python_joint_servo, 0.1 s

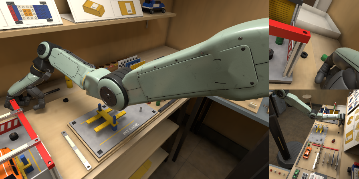R joints 37 47 50 34 -81 -52, 712 -315 830, -5 14 -99, 96 29 -1, 17, tips 22 31 128, 23 82 130, 8 52 90, -14 49 80. Torso joints 585. Base. Camera 326 148 1292, -6 -82 -57, -100 2 8
arm.servo_j([0.647, 0.820, 0.873, 0.592, -1.414, -0.902])
arm.gripper.move(0.017)
arm.move_thumb(0.022, 0.031, 0.128)
arm.move_index(0.023, 0.082, 0.130)
arm.move_middle(0.008, 0.052, 0.090)
arm.move_ring(-0.014, 0.049, 0.080)
torso.move(0.585)
base.move(0.000, 0.000, 0.000)

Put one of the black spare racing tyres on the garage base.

arm.servo_j([0.594, 0.842, 0.826, 0.582, -1.354, -0.875])
arm.gripper.move(0.018)
arm.move_thumb(0.022, 0.030, 0.129)
